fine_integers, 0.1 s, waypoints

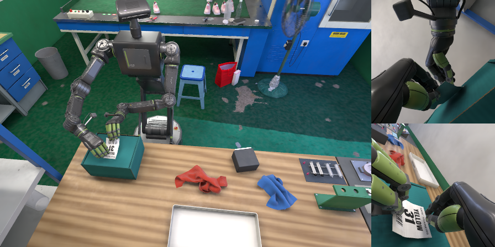R 685 -69 175, 21 35 -91, 47 78 40, 0, tips 15 41 124, 21 51 126, 4 49 125, -13 51 122, -28 53 109. L 602 -63 183, 87 16 -46, -48 14 -86, 0, tips 16 -41 123, 21 -51 125, 4 -51 125, -12 -46 120, -27 -49 109. Base. Camera 1172 391 1045, -63 -5 -77, -7 100 0
68512,-6925,17516,7961,28644,6072,0,1478,4127,12409,2147,5115,12566,372,4943,12505,-1261,5058,12187,-2805,5292,10875,60174,-6337,18293,-14691,15389,-7057,0,1570,-4094,12331,2056,-5097,12543,392,-5116,12478,-1222,-4583,12017,-2720,-4894,10928,0,0,0

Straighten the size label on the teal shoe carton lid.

68422,-6206,16836,7959,28643,6053,0,1575,4445,12316,2123,4795,12463,381,4879,12479,-1262,5052,12188,-2796,5286,10875,60128,-6335,18209,-14693,15391,-7049,0,1608,-5694,11696,2012,-3816,11953,455,-4557,12137,-1225,-4591,12022,-2792,-4966,10925,-29,-48,-3
